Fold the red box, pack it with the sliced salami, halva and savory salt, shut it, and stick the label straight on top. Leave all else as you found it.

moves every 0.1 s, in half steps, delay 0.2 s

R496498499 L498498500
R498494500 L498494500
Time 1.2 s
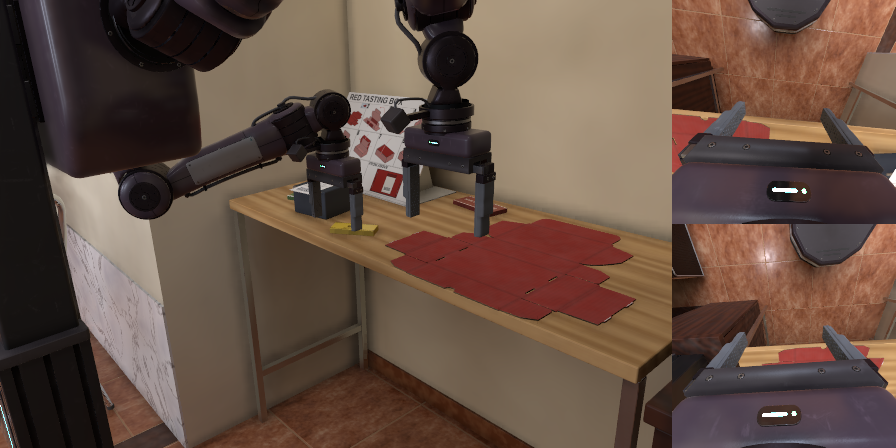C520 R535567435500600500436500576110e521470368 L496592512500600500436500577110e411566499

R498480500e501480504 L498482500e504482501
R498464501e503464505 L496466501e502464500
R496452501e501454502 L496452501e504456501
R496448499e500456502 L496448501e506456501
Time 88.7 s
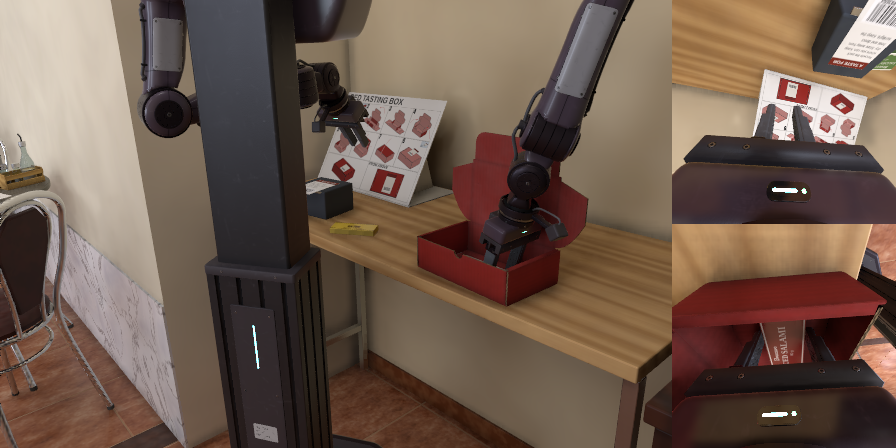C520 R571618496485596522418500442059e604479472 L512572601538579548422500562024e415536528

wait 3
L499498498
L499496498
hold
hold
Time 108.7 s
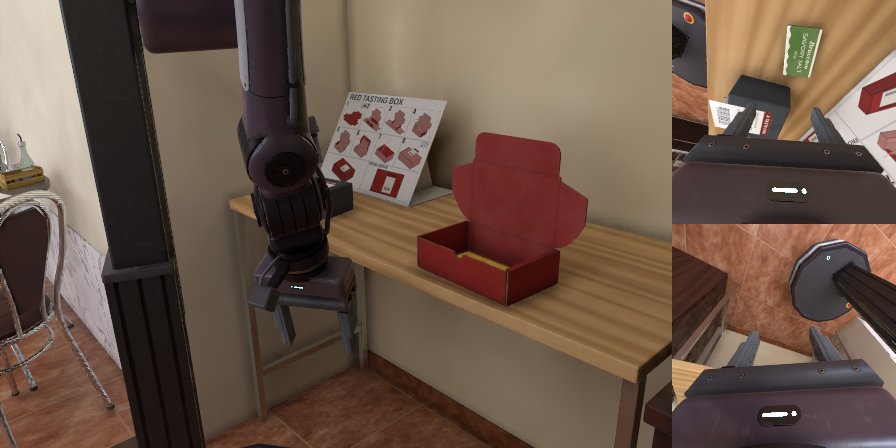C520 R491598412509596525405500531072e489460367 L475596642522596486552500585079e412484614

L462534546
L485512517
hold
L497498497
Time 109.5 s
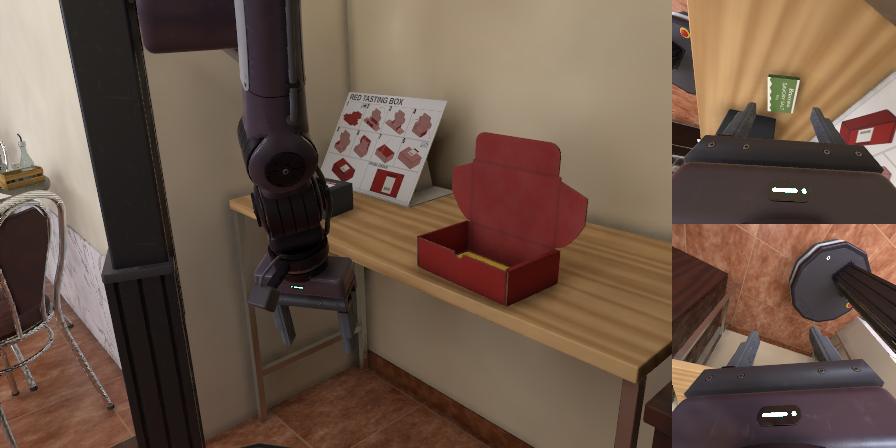C520 R491598412509596525405500531072e489460367 L467605652522596486552500586079e417492613

L508556494500504500500
L508546492
L506532493
L503516497502500500500
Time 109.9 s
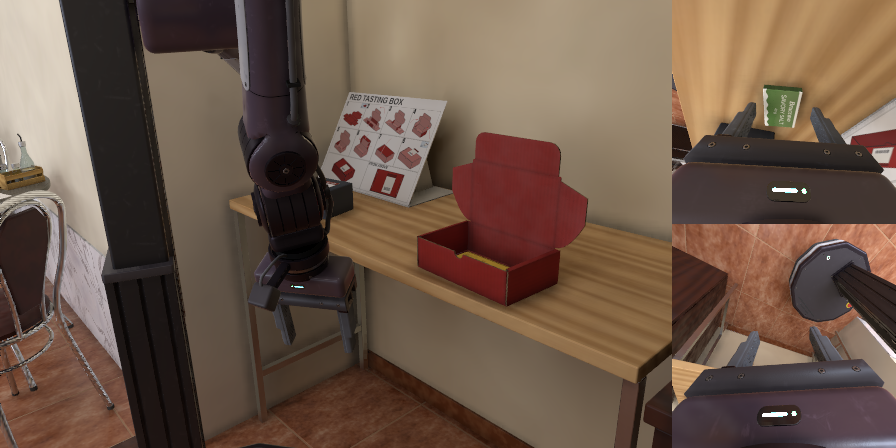C520 R491598412509596525405500531072e489460367 L469617651522596485553501585079e427501610

hold
hold
L499500498500500500466
L499500498
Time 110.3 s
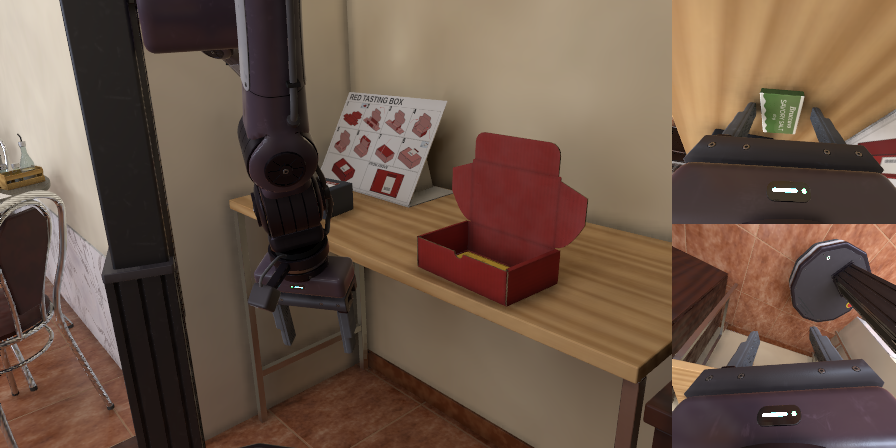C520 R491598412509596525405500531072e489460367 L469619651522597486553500585079e429503610

hold
hold
hold
hold
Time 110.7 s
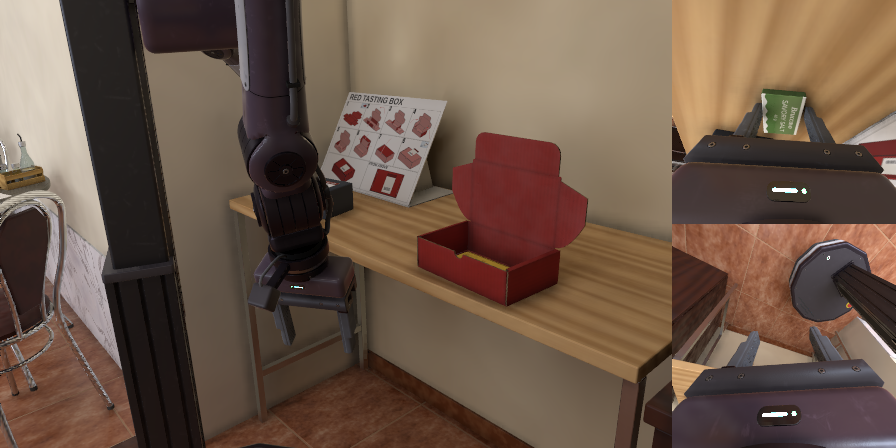C520 R491598412509596525405500531072e489460367 L469619651522597486554500584054e429503610

L498496500
L498480500
L498458500
L498444500
L499440498
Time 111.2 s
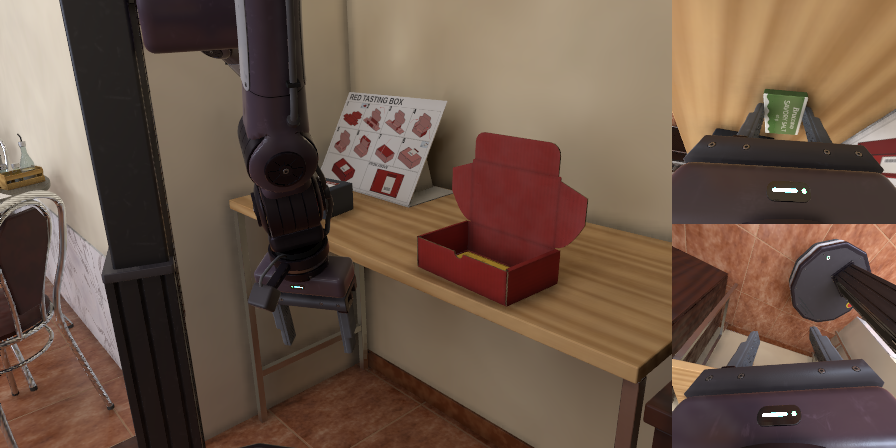C520 R491598412509596525405500531072e489460367 L469616651522597486553500585054e425500611

L499458498
L499482498
hold
hold
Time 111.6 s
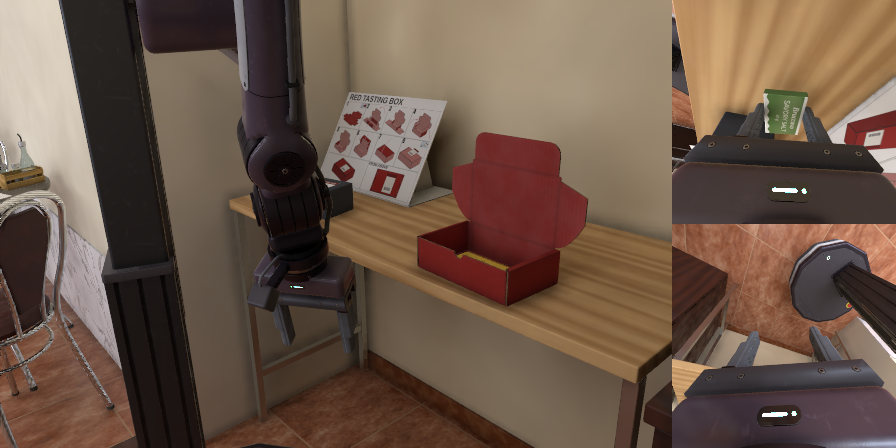C520 R491598412509596525405500531072e489460367 L469606651522597486553500584054e419493613

hold
hold
L499498498
L499498496
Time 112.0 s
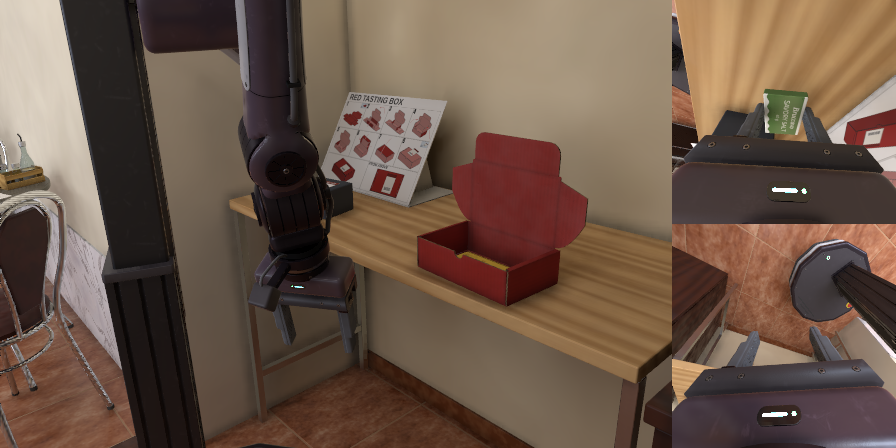C520 R491598412509596525405500531072e489460367 L469606651522597486553500585054e419493613

L500498494
hold
hold
L501458496
L504418491e462436513
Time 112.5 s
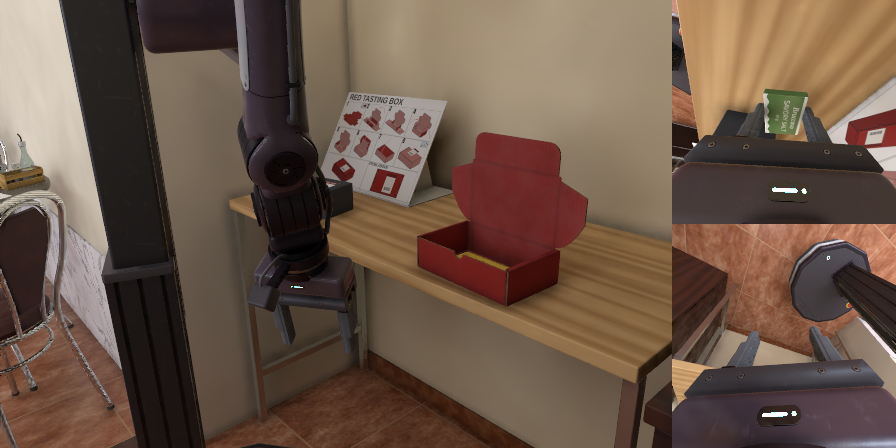C520 R491598412509596525405500531072e489460367 L469606650522597486553500585054e419493613

L515414467500504500500e457440506
L525428440500506500500e460462496
L534450424500508500500e469482492
L541472413498508500500e482500491
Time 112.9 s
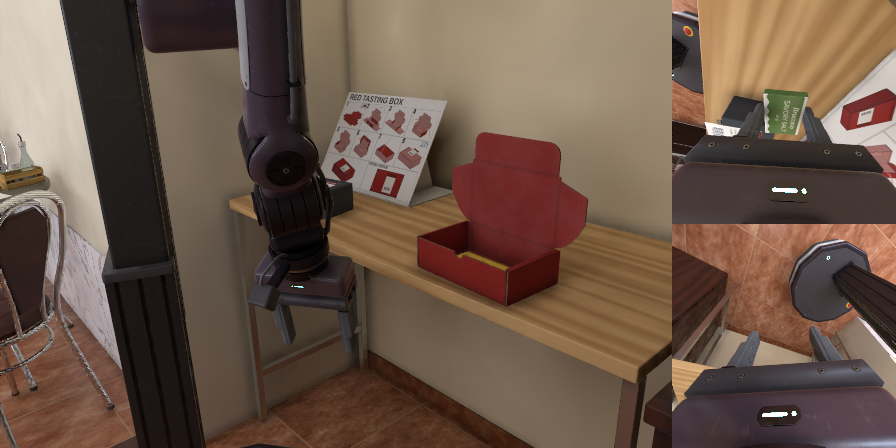C520 R491598412509596525405501531072e489460367 L472592646522597486555500584054e410481614

L544484408498508500500e491506494
L544488406500508500500e499506498
L543488406500506500500e504504501
L542486407500506498500e512508503
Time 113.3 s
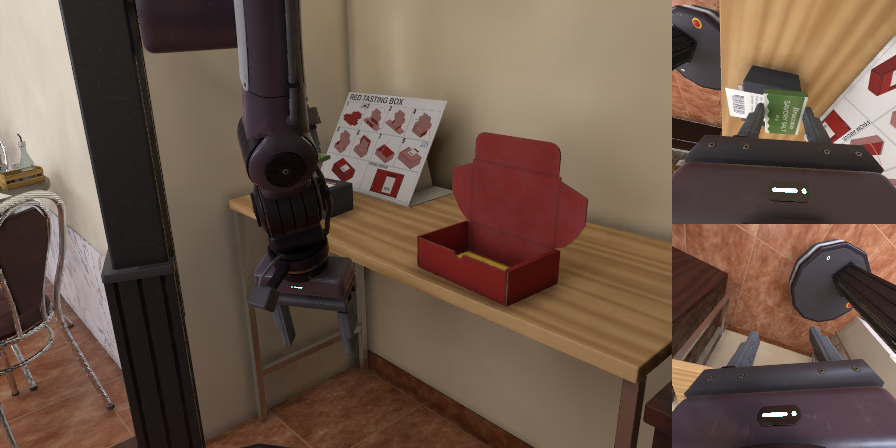C520 R491598412509596525405500531072e489460367 L481586627520597485560500580054e407482613

L542486407498508500500e517512504
L542488407498508500500e526520504
L544488408500508500500e530526504
L542488407500506500500
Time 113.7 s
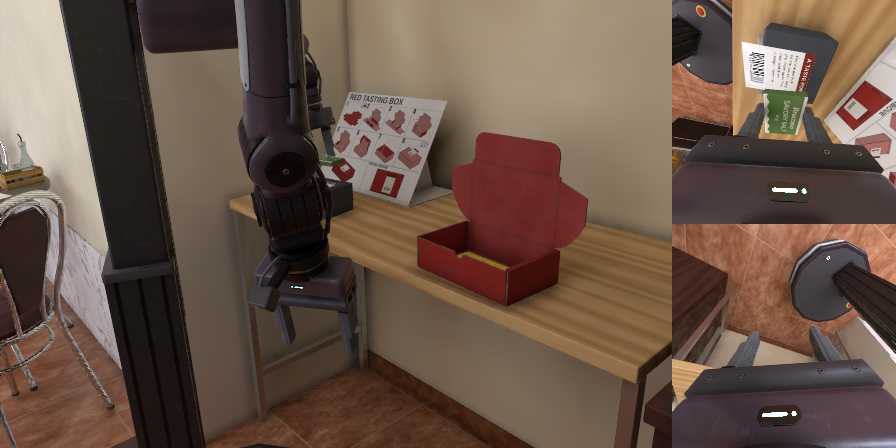C520 R491598412509596525405500531072e489460367 L491583606520597483564500577054e411485614

L542486407498506500500
L542486407498508500500
L542486407500508500500
L542488407500508500500
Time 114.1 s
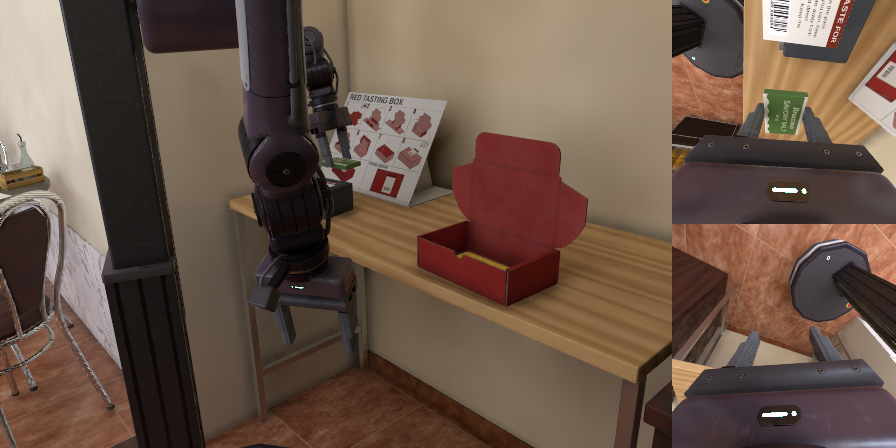C520 R491598412509596525405500531072e489460367 L500581586519597482568500574054e418496611

L544490408500508500500e565552479
L548492409498506500500e579532489
L553498414498506500500e589522490
L558506420500508500500e594524480
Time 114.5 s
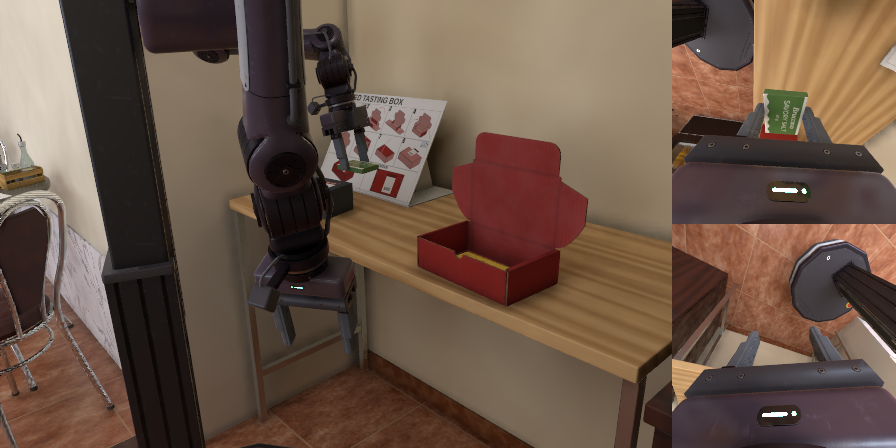C520 R491598412509596525405500531072e489460367 L511579565518597481572500569054e433508607

L565514424500508498500e596522473
L568520428500506498500e590522463
L569522433500506500500
L567524432498508500500
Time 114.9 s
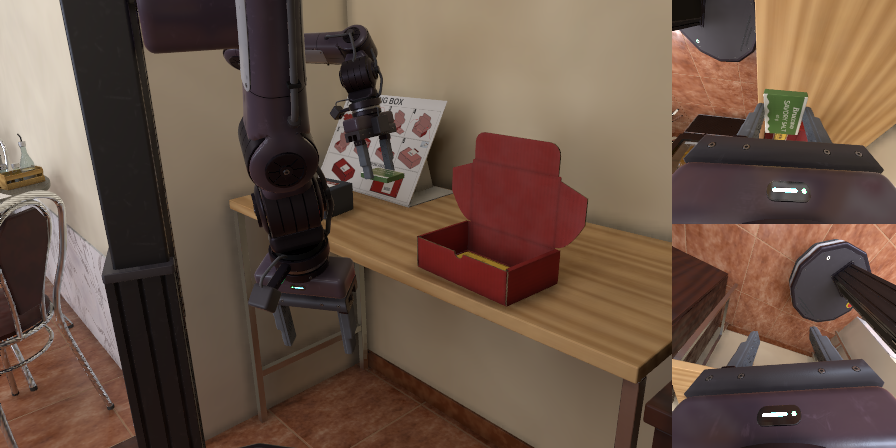C520 R491598412509596525405500531072e489460367 L524581547517597481576500565054e453513601

L565524430499508498500
L565524430500506498500
L563524429500506500500
L560526426500506500500
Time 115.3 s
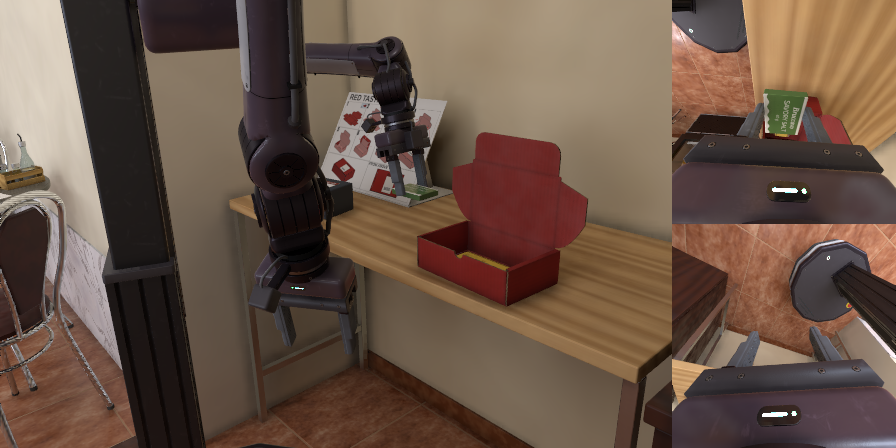C520 R491598411509596525405500531072e489460367 L540587532516597479579500561054e470517587

L560528425500506498500
L557528424499506498500e554498419
L555528423
L554528427
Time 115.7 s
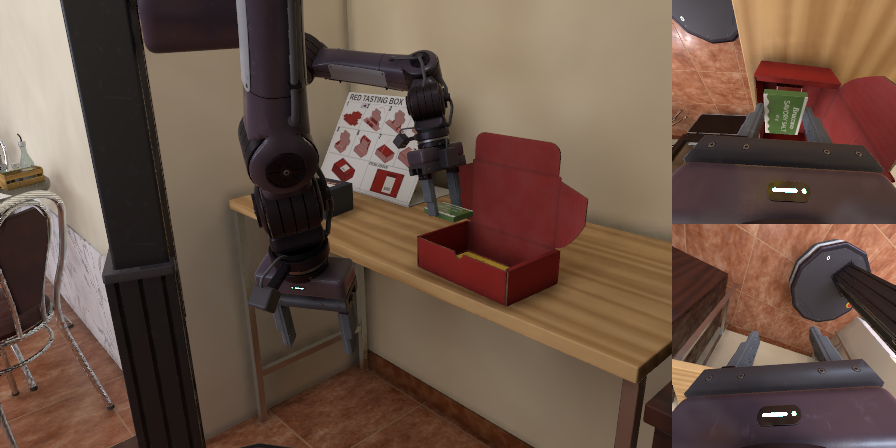C520 R491598411509596525405500531072e489460367 L554593515514597479582500557054e483517570

L537534454
L516540486
L504544507
L501542511
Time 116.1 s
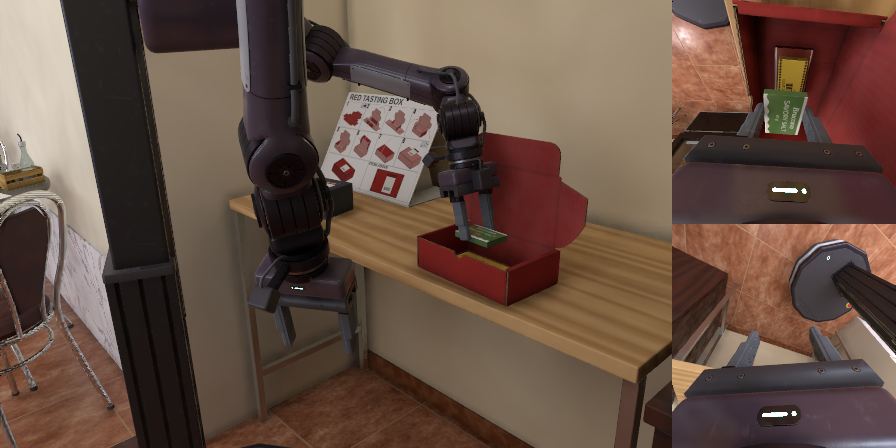C520 R491598411509596525405500531072e489460367 L564601502514597478583501556054e491514556

L500536506
L500526500
L498514500
L496504499
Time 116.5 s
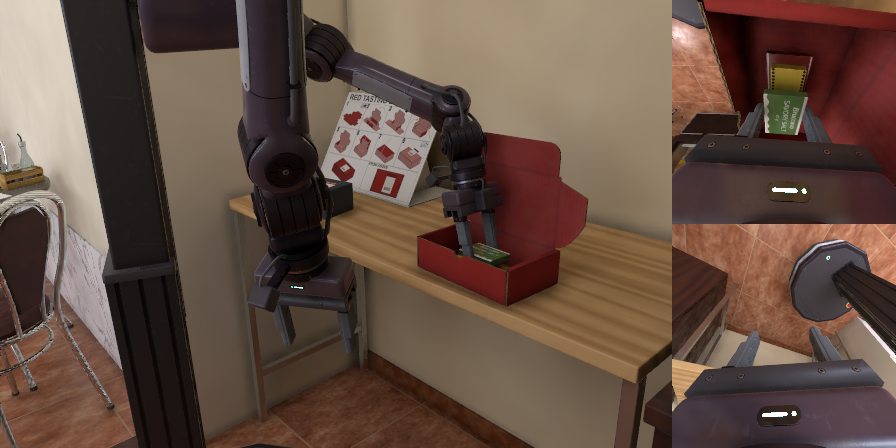C520 R491598412509596525405500531072e489460367 L565610503514596478583501556054e492514551

hold
hold
hold
hold
